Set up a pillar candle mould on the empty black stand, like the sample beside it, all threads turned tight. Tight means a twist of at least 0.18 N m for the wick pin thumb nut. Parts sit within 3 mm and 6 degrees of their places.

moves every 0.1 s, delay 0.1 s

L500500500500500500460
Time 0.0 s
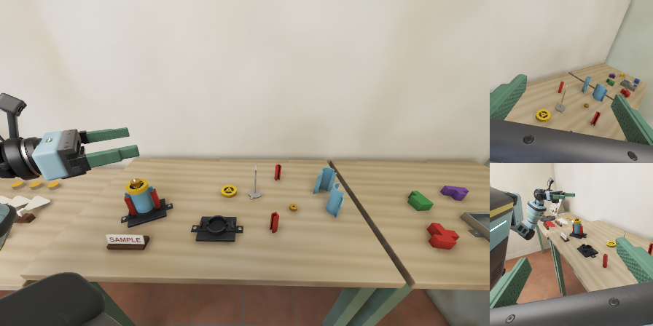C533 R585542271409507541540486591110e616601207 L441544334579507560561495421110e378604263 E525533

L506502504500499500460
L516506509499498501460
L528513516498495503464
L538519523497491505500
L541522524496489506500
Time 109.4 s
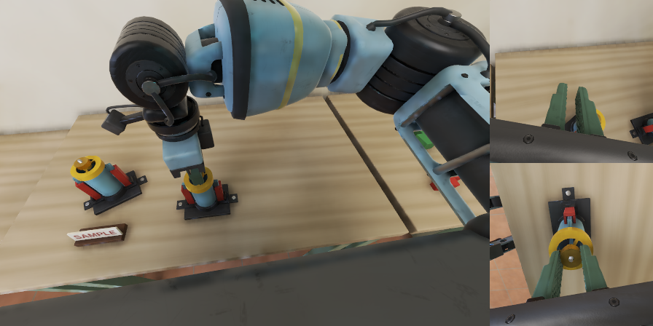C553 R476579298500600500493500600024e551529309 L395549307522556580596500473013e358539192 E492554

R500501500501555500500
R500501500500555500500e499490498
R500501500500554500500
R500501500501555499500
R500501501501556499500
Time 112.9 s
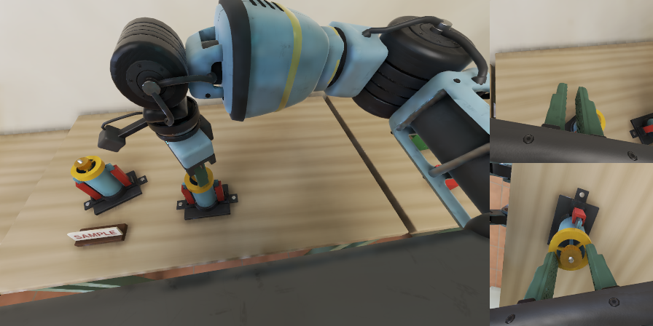C553 R475579298500600500422500562037e551532309 L395550307522556580596500473013e358539192 E492554

R500501500499441500500
R500500500499441500500
R500500500500441500500
R500500500500441500500
R500500500499442500500
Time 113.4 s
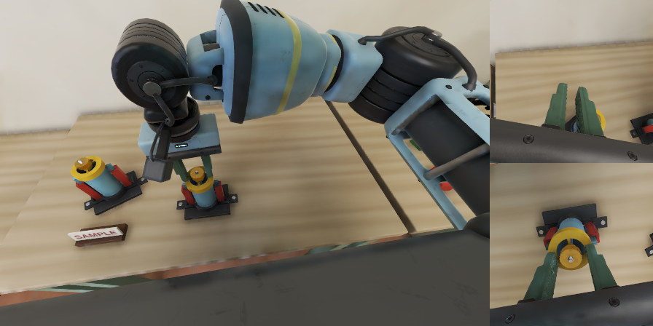C553 R475579298500600500410500457037e551535310 L395550307522556580596500473013e358539192 E492554

R500500500499446500500
R500500500500453500500
R500500500500473500500
R500500500500491500500
hold
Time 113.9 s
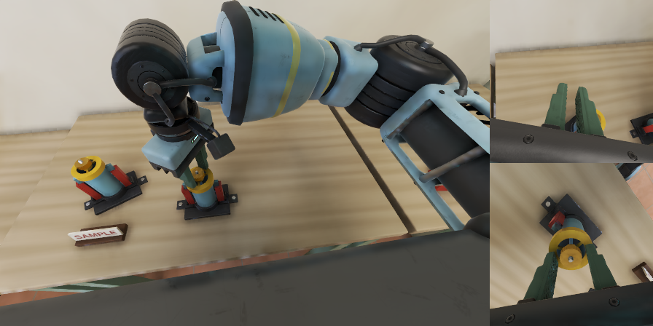C553 R475579298500600499465499406037e550537310 L395550307522556580596500473013e358539192 E492554

hold
R500501500500514500479
R500501499500529500500e502492500
R501501500501543500500e504480499
R501501500501553499500
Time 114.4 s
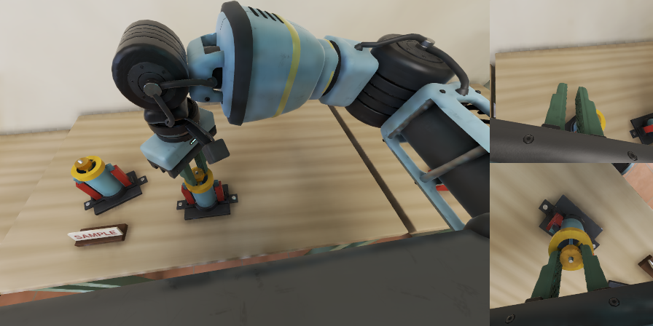C553 R475579298500600500440499420025e551532309 L395550307522556580596500473013e358539192 E492554

R501501500500558499500
R500501500500560500500e501492499
R500501500501559500500
R500501499501559500500
R500501499500559500490
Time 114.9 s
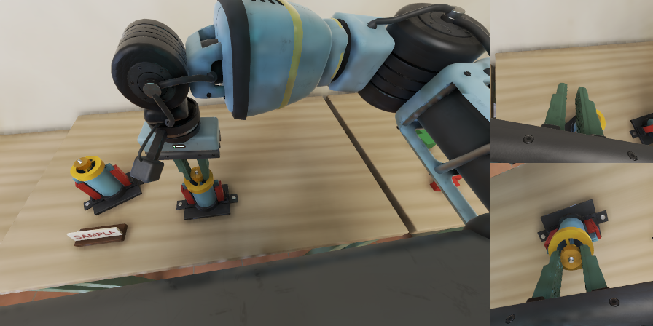C553 R476579298500600500401500516024e551528309 L395549307522556580596500473013e358539192 E492554

R500501500500559500500
R501501500500559500500e500490498
R500501499500560500500
R500501499501559500500
R500501500501559500500
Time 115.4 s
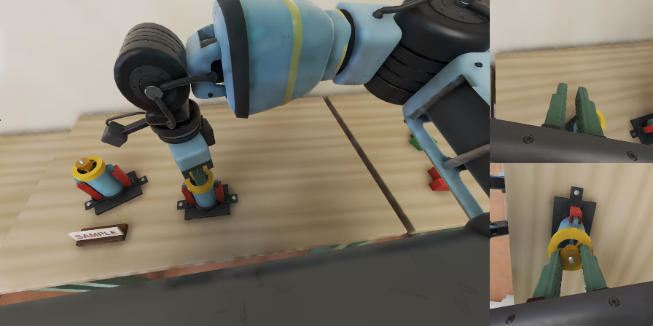C553 R476580298500600500471500596024e552524308 L395550307522556580596500473013e358539192 E492554

R500501500500559500500
R500501500500560500500
R500501500501560500500e500489497
R500501500501559500500
R500501500501559499500
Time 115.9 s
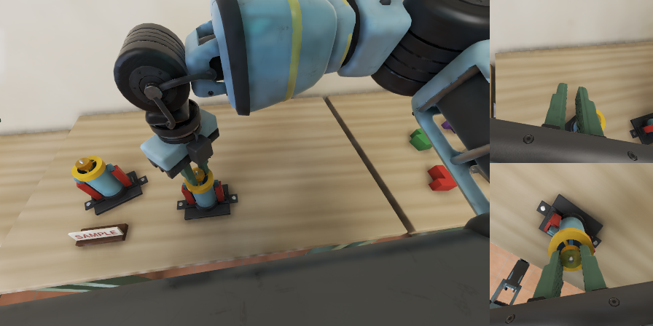C553 R476580298500600500573500568023e552519307 L395550307522556580596500473013e358539192 E492554

R501501501501559499500e498485495
R501501501501560499500
R501501501501560499500
R501501501501559499500
R502501501501558499500
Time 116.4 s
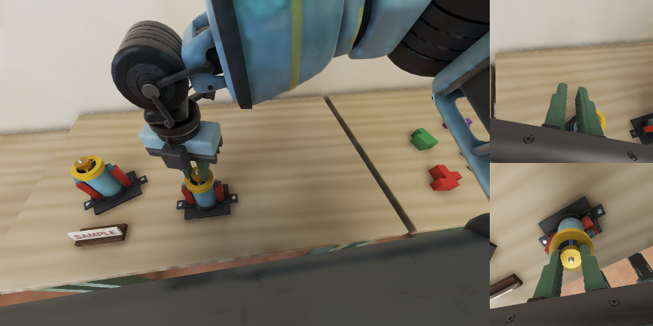C553 R475580298499600500593501464023e551512305 L395550307522556580596500473013e359539192 E492554

R502501501501554499500
R502501501500547499500
R501501500500528499500
hold
hold
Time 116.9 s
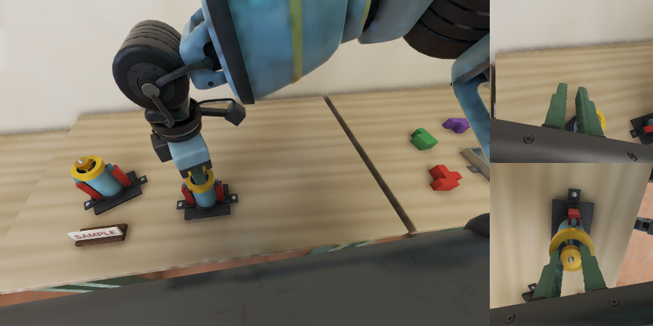C553 R475579298499600500542500409023e550507303 L395550307522556580596500473013e359539192 E492554

hold
R500500500500500500500
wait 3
R501500500500486499514
R501501500500470499500
R501500500500456500500
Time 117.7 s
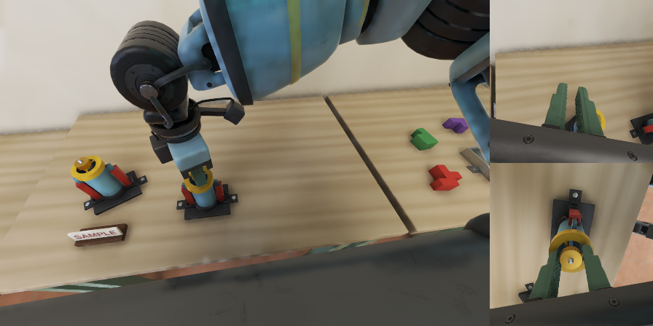C553 R476580298500600500560500420037e550509303 L395549307522556580596500473013e359539192 E492554

R500499500499446500500
R500499500499443500500
R500500501500441500500
R500500500500441500500
R499500500499441500500e501509503
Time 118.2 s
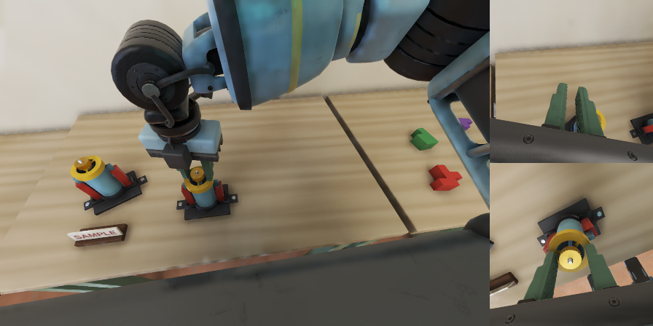C553 R476579298500600500599500514037e551517306 L395549307522556580596500473013e358539192 E492554

R500500500499441500500
R500500499500441500500
R500500499500441500500
R499500500499441500500
R500500501499441500500
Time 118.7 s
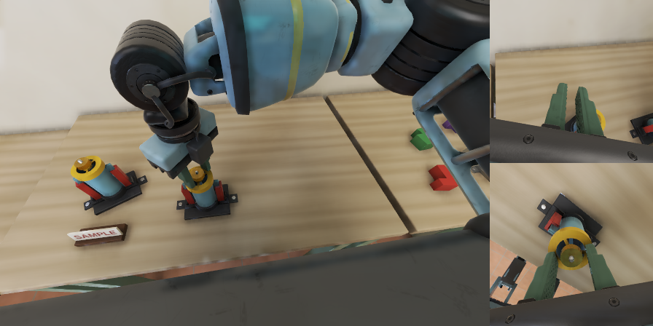C553 R476579298500600500532500595037e552522308 L395550307522556580596500473013e358539192 E492554

R500500500500441500500
R500500500500440500500e500505501
R499500499499441500500
R500500500499441500500
R500500500499441500500
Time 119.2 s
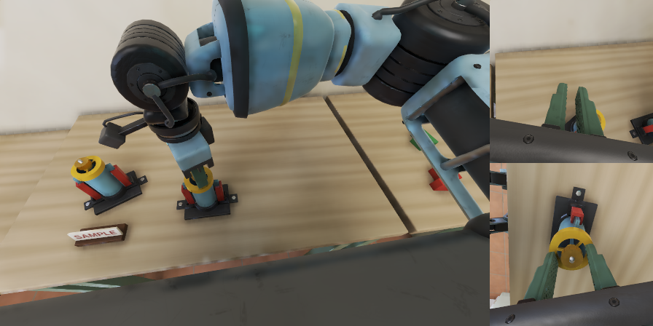C553 R476579298500600500429500570037e552527309 L395550307522556580596500473013e359539192 E492554

R500500500499441500500
R500500500500441500500
R500500500500441500500
R500500500499441500500e498502500
R499500500499441500500
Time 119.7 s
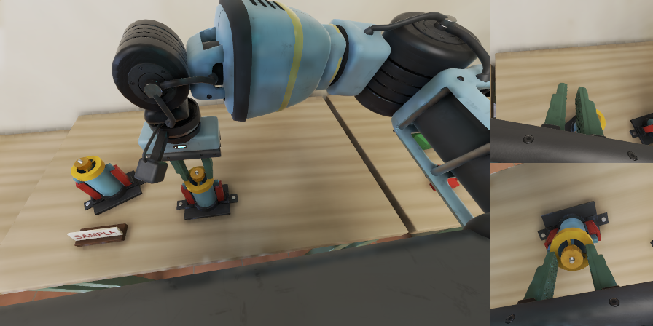C553 R476579298500600500405500468037e551531309 L395550307522556580596500473013e358539192 E492554

R500500500500441500500
R500500500500446500500
R500500500499454500500
R500500500500472500500
hold
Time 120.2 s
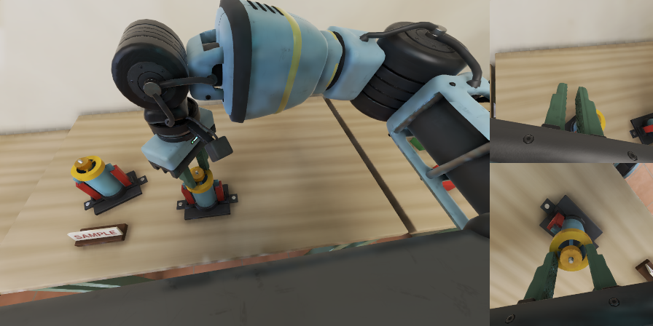C553 R476579298500600500464500407037e551533310 L395550307522556580596500473013e358539192 E492554

R500500500500499500500
R500500500
R500500500500502500479
R500500500500514500500
R500501500500528500500
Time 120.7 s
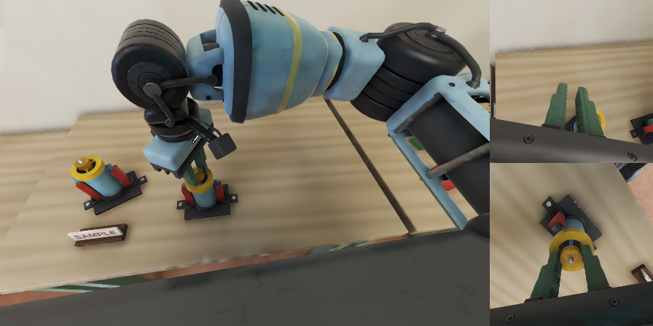C553 R476579298500600500458500409024e551533310 L395550307522556580596500473013e358539192 E492554

R500501500500542500500
R500501500501553500500
R500501500501558500500e500491499
R500502500500560500490
R500502500500559500500
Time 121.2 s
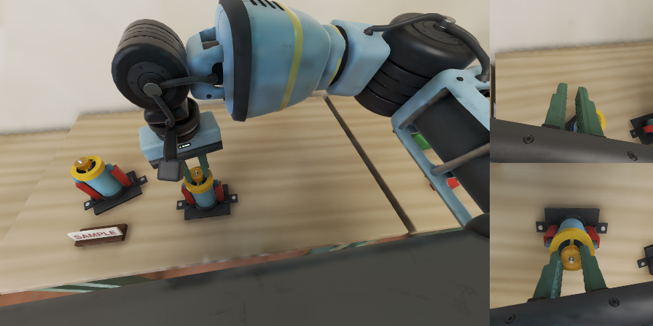C553 R476579298499600500401499483023e552530309 L395550307522556580596500473013e358539192 E492554

R500502500501559499500
R500502500501559499500
R500502500500559500500
R501502500500559500500e501492499
R501502500500559499500
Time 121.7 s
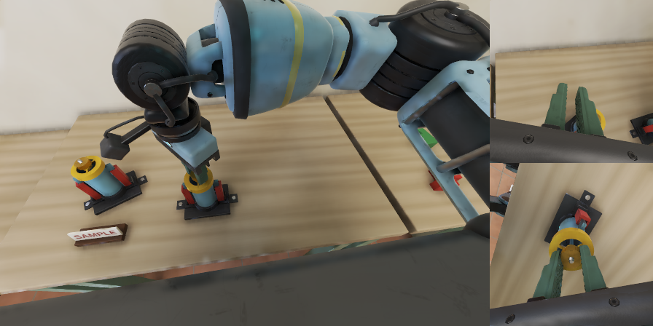C553 R476579298499600500441500581023e552526309 L395549307522556580596500473013e358539192 E492554

R501502500501559499500
R501502500501559499500
R501502500500560499500
R501502500500559499500e499488497
R501502500501559499500
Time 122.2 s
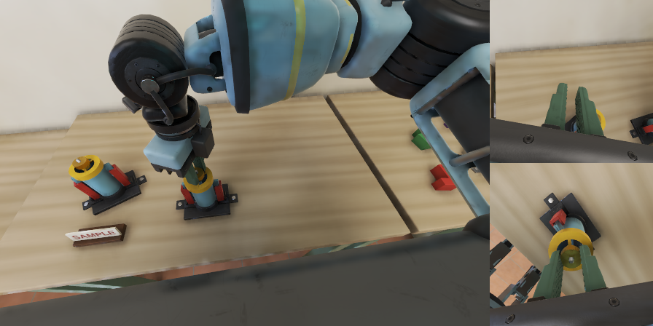C554 R476579298499600500547501588023e552521308 L395549307522556580596500473013e359539192 E492554

R501502500501559499500
R501502500501559499500
R501502500501559499500
R501502500501559499500
R501502500500560499500
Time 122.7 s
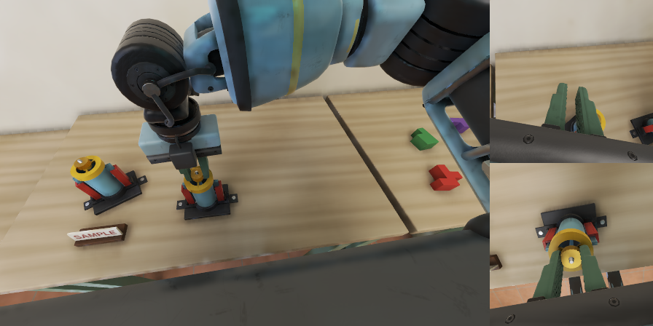C553 R475579298499600500600501497023e552516306 L395549307522556580596500473013e359539192 E492554

R501502500500559499500e497484494
R501502500500558499500
R501502500500554499500
R501502500500547499500
R501502500500528499500
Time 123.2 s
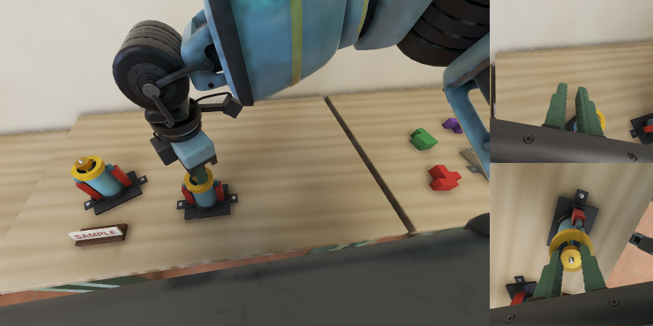C553 R475580298499600500549500413023e551509303 L395550307522556580596500473013e359539192 E492554

hold
hold
hold
R500500500500500500500
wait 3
R501501500500486499514
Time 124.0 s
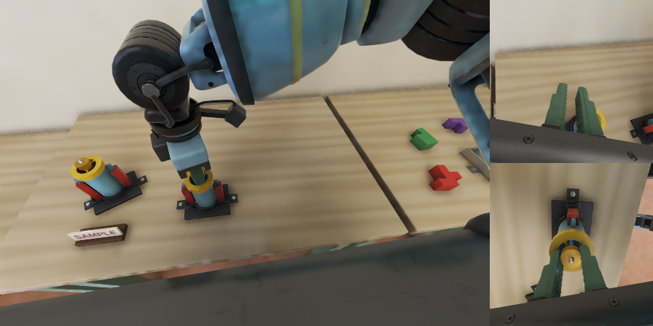C553 R475579298499600500541500409023e551509303 L395550307522556580596500473013e359539192 E492554

R501502500500470499500
R500501500500456499500
R500500500500446500500
R500500500499442500500
R500500500499441500500
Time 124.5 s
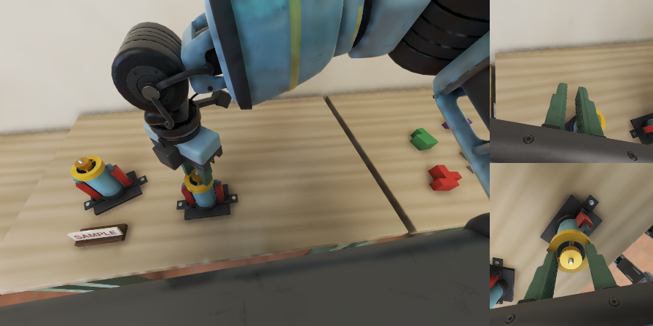C553 R476580298500600500595500470037e551515306 L395550307522556580596500473013e358539192 E492554

R500500500500441500500
R500500500500441500500e500510503
R500500500499441500500
R499500500499441500500
R499500500500441500500
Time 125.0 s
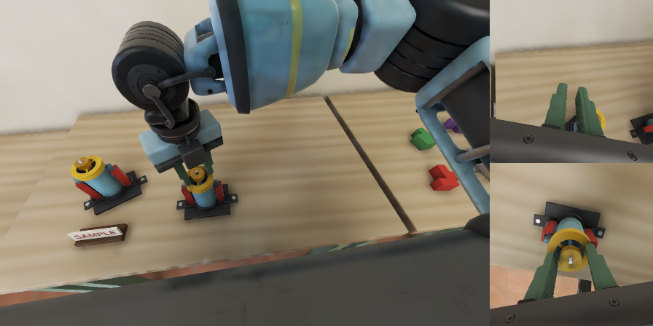C553 R476580298500600500570500572037e552521308 L395549307522556580596500473013e358539192 E492554

R500500500500440500500e501508502
R500500499499440500500
R500500499499441500500
R500500500499441500500e500505501
R500500500500441500500
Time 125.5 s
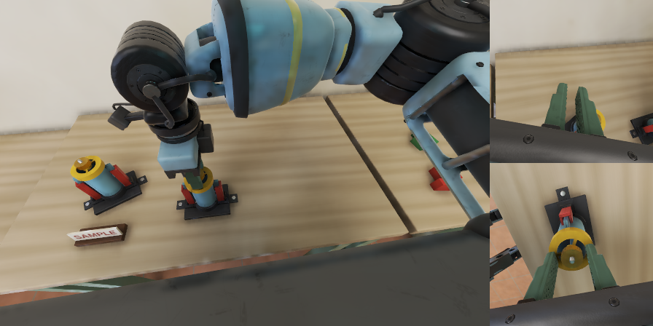C553 R476580298500600500466500594037e552525309 L395549307522556580596500473013e358539192 E492554

R500500500500441500500
R500501500499441500500
R499500501499440500500
R500500500499441500500
R500500499499441500500
